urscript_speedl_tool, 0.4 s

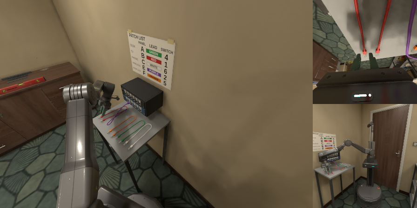R -430 682 647, -39 87 -31, 62 -1 -79, 24. Base. Head -67 42. Camera 718, 0 67 74, 100 0 0

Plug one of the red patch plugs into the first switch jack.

speedl(in_tool([0.000, -0.001, 0.046, 0.00, 0.00, 0.00]), a=5)
rq_move(199)
set_base([0.000, 0.000, 0.000])
set_head([0.00, 0.00])
